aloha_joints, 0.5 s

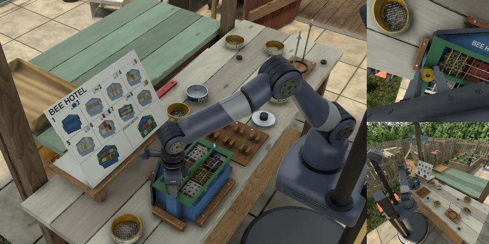R joints -58 50 54 -1 76 20, 366 491 139, 1 -1 -100, 62 -79 1, 27. Torso joints 509. Base. Camera -117 1115 1139, 43 -60 -67, -81 -58 0
[-1.016, 0.865, 0.948, -0.009, 1.330, 0.354, 0.25, 0.509, 0.000, 0.000, 0.000]

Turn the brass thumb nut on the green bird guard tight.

[-1.015, 0.856, 0.963, -0.011, 1.313, 1.439, 0.22, 0.509, 0.000, 0.000, 0.000]
